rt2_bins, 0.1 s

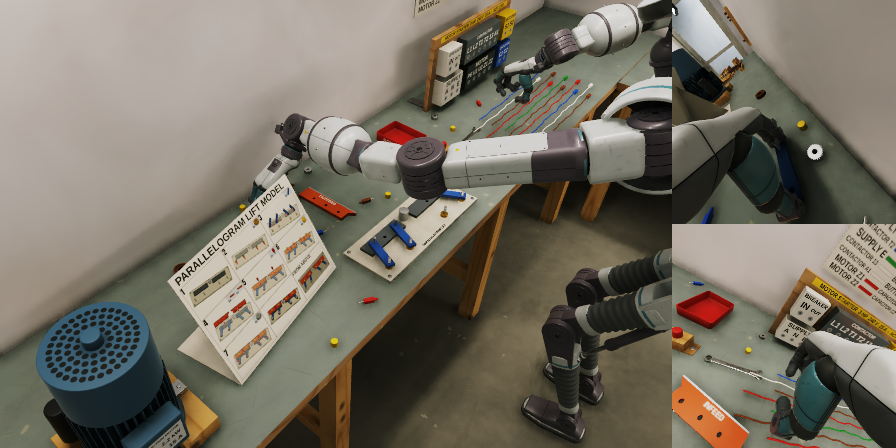R 581 -331 154, 0 1 -100, 97 -22 0, 22, tips 24 29 133, 25 88 136, 9 54 93. L 948 490 19, 0 1 -100, -7 -100 -1, 99, tips 21 0 153, 34 -120 155, 9 -120 154. Base. Camera -5 1363 1085, 47 -58 -67, -78 -63 0

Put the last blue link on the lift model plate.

0 128 128 128 128 128 128 209 128 128 128 128 128 128 128 128 128 128 128 128 128 128 128 75 128 128 128 128 128 128 128 128 128 128 128 128
